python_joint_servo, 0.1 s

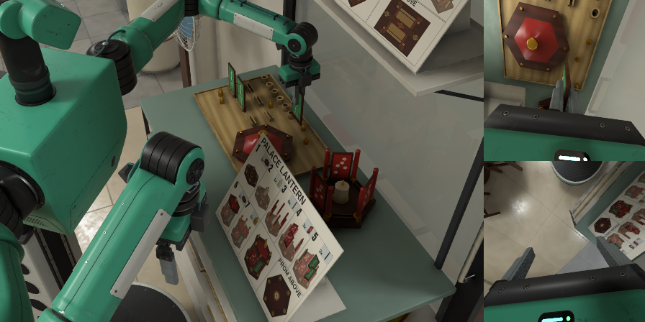R joints 100 47 -66 116 -68 114 -104, 455 -207 1308, 0 0 -100, 0 100 0, 110. L joints 92 87 -98 103 89 -84 -34, 474 571 1051, 0 0 -100, 76 66 0, 5. Torso joints 738. Base. Camera 733 -708 2064, -23 68 -70, 95 31 -2
right.servo_j([1.753, 0.813, -1.151, 2.026, -1.188, 1.997, -1.818])
right.gripper.move(0.110)
left.servo_j([1.607, 1.521, -1.703, 1.791, 1.547, -1.470, -0.585])
left.gripper.move(0.005)
torso.move(0.738)
base.move(0.000, 0.000, 0.000)

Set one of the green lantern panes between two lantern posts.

right.servo_j([1.747, 0.816, -1.153, 2.033, -1.193, 1.991, -1.818])
left.servo_j([1.636, 1.420, -1.699, 1.779, 1.563, -1.496, -0.485])
left.gripper.move(0.000)
torso.move(0.741)
